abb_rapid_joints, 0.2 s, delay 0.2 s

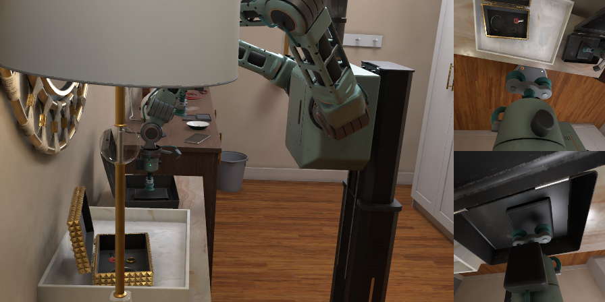R joints 116 -3 7 94 5 -21 -1, 559 -189 45, 2 1 -100, 9 -100 -1, 40. L joints 149 36 57 115 67 -38 164, 461 209 388, 11 -8 -99, -5 -100 8, 40. Torso joints 706. Camera 448 1492 659, -8 -96 -27, -100 7 6
T_ROB_R: MoveAbsJ [115.9,-2.8,7.1,94.1,5.1,-20.5,-1.3], vmax, fine, tool0;
T_ROB_R: g_MoveTo 40.0;
T_ROB_L: MoveAbsJ [148.5,35.5,56.8,115.3,67.3,-38.3,164.1], vmax, fine, tool0;
T_ROB_L: g_MoveTo 40.0;
Set_torso [705.8];

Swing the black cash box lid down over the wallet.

T_ROB_R: MoveAbsJ [126.5,-4.5,10.1,98.2,5.9,-13.7,1.4], vmax, fine, tool0;
T_ROB_L: MoveAbsJ [148.3,35.5,53.5,115.3,65.6,-34.3,148.1], vmax, fine, tool0;
